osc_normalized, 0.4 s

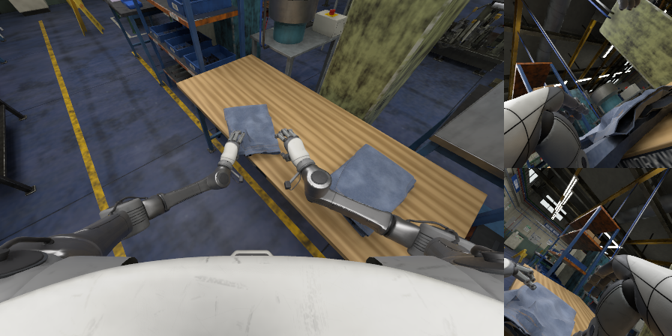R 581 -121 151, 70 26 -67, 63 23 74, 64, tips 12 11 134, 25 91 136, 6 91 136, -11 91 132. L 680 60 34, 78 -22 -59, -57 16 -81, 104, tips 9 11 133, 25 -112 135, 6 -113 135, -12 -113 132. Base. Head 0 57. Camera 125 -1 694, 54 0 -84, 0 -100 0

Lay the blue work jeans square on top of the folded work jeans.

[0.000, 0.000, 0.000, 0.000, 0.000, 0.000, -0.23, 0.000, 0.000, 0.000, 0.000, 0.000, 0.000, 0.000, 0.000, 0.000, 0.000, 0.000, 0.000, 0.022, -0.004, 0.115, 0.000, 0.000, 0.000, -1.00, 0.000, 0.000, 0.000, 0.000, 0.000, 0.000, 0.000, 0.000, 0.000, 0.000, 0.000, 0.000, 0.000, 0.000, 0.000, 0.000, 0.000]
